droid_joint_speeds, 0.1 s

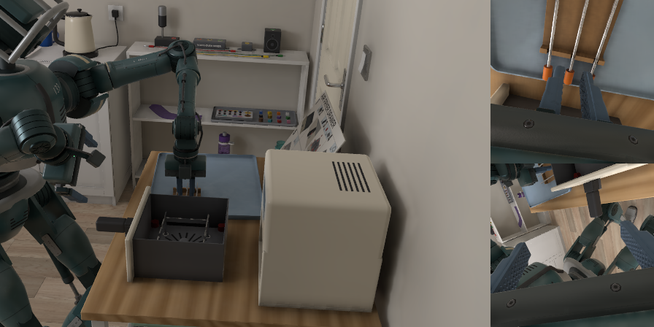R joints 92 59 -67 100 -47 87 -149, 409 -171 1079, -14 70 -70, 27 -65 -71, 110. L joints 111 45 -125 112 97 -66 -1, 423 203 837, 1 0 -100, 89 46 1, 20. Torso joints 313. Base. Camera 1090 -911 1587, -36 82 -44, 90 43 5

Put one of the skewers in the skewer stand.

[0.00, 0.00, 0.00, -0.01, 0.00, 0.00, -0.01, 0.00, -0.25, -0.23, 0.01, -0.18, -0.12, 0.15, 0.11, 0.82, 0.000, 0.000, 0.000, 0.00]
